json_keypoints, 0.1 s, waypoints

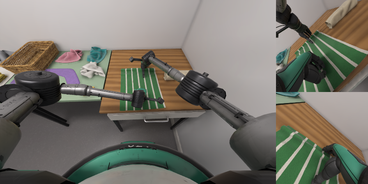R 677 -43 817, -5 0 -100, 100 3 -5, 96, tips 15 -12 123, 21 106 124, 4 107 125, -13 107 122, -27 101 104. L 405 -31 814, 1 -1 -100, -99 14 -1, 8, tips 16 -38 122, 21 -60 125, 4 -62 124, -12 -60 122, -27 -62 109. Base. Head 0 52. Camera 103 0 1348, 57 0 -82, 0 -100 0
{"right": {"points": [683.4, -43.6, 937.0, 619.6, -45.0, 820.0, 735.4, -41.9, 814.3], "thumb": [15.3, -12.1, 123.1], "index": [21.1, 105.6, 124.3], "middle": [4.3, 106.9, 125.1], "ring": [-12.7, 106.5, 121.8], "little": [-26.9, 101.1, 103.9]}, "left": {"points": [404.5, -30.2, 934.3, 391.4, -28.9, 814.2, 419.4, -32.8, 814.4], "thumb": [15.6, -37.5, 122.4], "index": [21.0, -59.8, 124.6], "middle": [4.0, -61.9, 124.3], "ring": [-12.2, -59.7, 121.5], "little": [-27.4, -61.5, 109.2]}, "base": [0.0, 0.0, 0.000], "head": [-0.001, 0.900]}

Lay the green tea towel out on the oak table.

{"right": {"points": [681.9, -44.2, 935.1, 618.6, -45.3, 817.8, 734.5, -42.4, 812.7], "thumb": [15.6, -12.0, 123.3], "index": [21.0, 105.4, 124.8], "middle": [4.3, 106.9, 126.0], "ring": [-12.6, 106.7, 121.8], "little": [-27.7, 104.4, 101.8]}, "left": {"points": [395.8, -29.2, 933.0, 376.0, -26.9, 812.8, 417.1, -32.8, 813.1], "thumb": [15.1, -29.7, 124.5], "index": [20.9, -66.3, 125.8], "middle": [4.0, -64.8, 125.1], "ring": [-12.2, -64.6, 121.5], "little": [-27.9, -66.5, 109.1]}, "base": [0.8, 0.0, 0.000]}
